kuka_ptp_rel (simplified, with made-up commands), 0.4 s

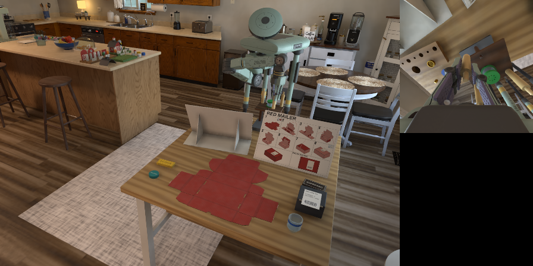R joints 0 114 -69 103 -61 102 -62, 454 371 282, 0 1 -100, -13 -99 -1, 20. Torso joints 613. Base. Camera 1957 1320 927, -59 -66 -48, -75 66 2

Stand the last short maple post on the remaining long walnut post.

PTP_REL {A1 6.91, A2 -1.05, A3 4.70, A4 6.91, A5 2.18, A6 0.90, A7 1.30}
GRIP(10.1)
